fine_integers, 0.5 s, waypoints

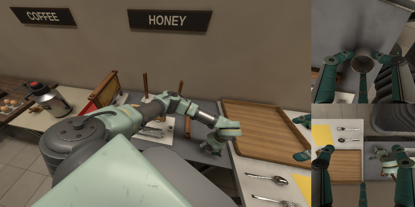R 451 -207 397, 0 0 -100, 0 100 0, 142, tips 0 -82 147, 71 41 147, -71 41 147. L 463 -35 38, 0 0 -100, -26 -96 0, 50, tips 0 33 147, 29 -16 148, -28 -16 148. Base. Head 41 47. Camera 87 51 675, 51 45 -73, 66 -75 0
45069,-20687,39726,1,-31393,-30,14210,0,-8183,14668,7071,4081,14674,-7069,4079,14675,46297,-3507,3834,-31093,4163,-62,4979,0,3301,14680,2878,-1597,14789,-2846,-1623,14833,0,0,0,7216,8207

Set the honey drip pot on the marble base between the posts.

45060,-20602,39754,4,-31389,-19,14210,0,-8180,14669,7068,4079,14675,-7068,4079,14675,47460,13072,14907,-31110,4156,-68,3482,0,2432,14421,1312,-997,14294,-1276,-983,14344,10,-10,-3,7214,8207
